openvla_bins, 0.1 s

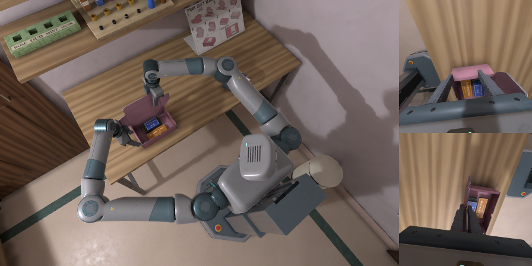R -246 -165 1192, -13 45 89, 57 76 -30, 12. L -359 31 1200, 21 22 95, -57 -76 31, 76. Base. Camera 1205, 1 -38 -92

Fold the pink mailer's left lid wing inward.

131 127 128 128 128 128 91 126 125 118 128 128 128 146 128 128 128
